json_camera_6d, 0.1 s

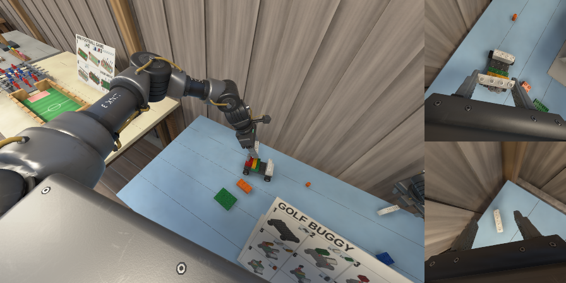R 695 217 608, 48 46 75, 23 75 -61, 74. L 186 31 724, 48 64 59, -24 75 -62, 63. Base. Camera 718, 0 -63 -78
{"right": {"position": [0.695, 0.217, 0.608], "rotation": [0.843, -0.471, -0.259, 0.232, 0.754, -0.614], "gripper": 0.074}, "left": {"position": [0.186, 0.031, 0.724], "rotation": [0.842, -0.153, -0.517, -0.242, 0.750, -0.616], "gripper": 0.063}, "base": [0.000, 0.000, 0.000]}

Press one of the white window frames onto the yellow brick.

{"right": {"position": [0.695, 0.217, 0.609], "rotation": [0.843, -0.471, -0.259, 0.232, 0.754, -0.614], "gripper": 0.074}, "left": {"position": [0.192, 0.047, 0.724], "rotation": [0.823, -0.102, -0.559, -0.318, 0.732, -0.602], "gripper": 0.053}, "base": [0.000, 0.000, 0.000]}
